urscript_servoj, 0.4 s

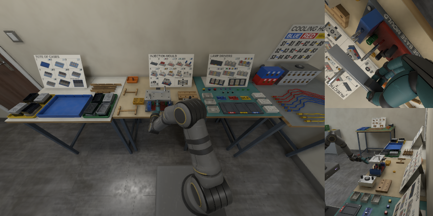R joints -16 44 20 115 -147 71 -25, 568 193 133, 86 1 51, 51 0 -86, 17, tips 12 27 103, 20 55 105, 6 57 105. Torso joints 554. Base. Head 0 48. Camera 20 159 674, 67 0 -74, 0 -100 0
servoj([-0.2783, 0.7611, 0.3535, 2.0017, -2.5691, 1.2357, -0.4297])
rq_move(203)
set_thumb([0.012, 0.027, 0.103])
set_index([0.020, 0.055, 0.105])
set_middle([0.006, 0.057, 0.105])
set_torso([0.554])
set_base([0.000, 0.000, 0.0000])
set_head([0.0004, 0.8375])

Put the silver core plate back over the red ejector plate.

servoj([-0.2714, 0.8132, 0.3220, 1.9944, -2.6242, 1.2770, -0.3841])
rq_move(250)
set_thumb([0.014, 0.046, 0.096])
set_index([0.018, 0.043, 0.101])
set_middle([0.005, 0.042, 0.099])
set_head([0.0023, 0.8393])
